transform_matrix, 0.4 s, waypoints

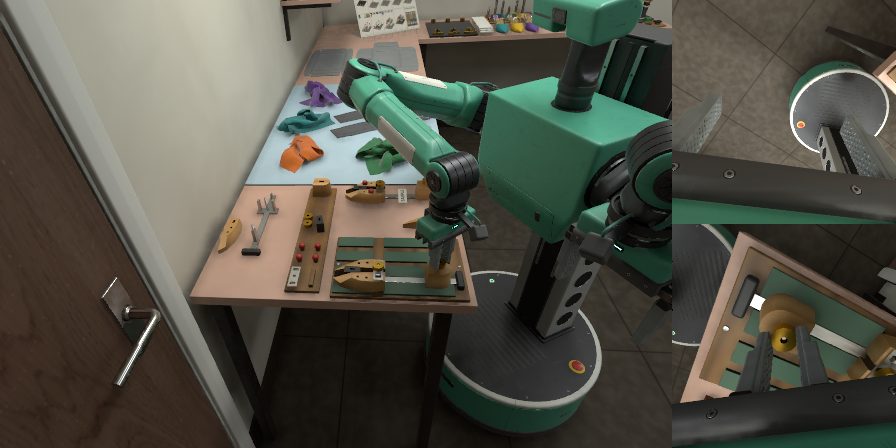R 441 114 901, 0 -1 -100, 98 18 0, 22. L 398 399 1058, 0 0 -100, 0 -100 0, 110. Base. Camera 828 599 1492, -25 -74 -63, -93 37 -7
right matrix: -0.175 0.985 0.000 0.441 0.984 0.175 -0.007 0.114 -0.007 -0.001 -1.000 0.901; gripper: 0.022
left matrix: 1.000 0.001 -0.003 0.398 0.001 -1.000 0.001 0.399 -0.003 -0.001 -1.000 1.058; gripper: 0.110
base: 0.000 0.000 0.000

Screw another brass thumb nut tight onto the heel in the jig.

right matrix: 0.715 0.699 0.001 0.441 0.699 -0.715 -0.007 0.115 -0.004 0.006 -1.000 0.898; gripper: 0.000
left matrix: 1.000 0.001 -0.002 0.398 0.001 -1.000 0.001 0.400 -0.002 -0.001 -1.000 1.058
base: 0.001 0.000 0.000
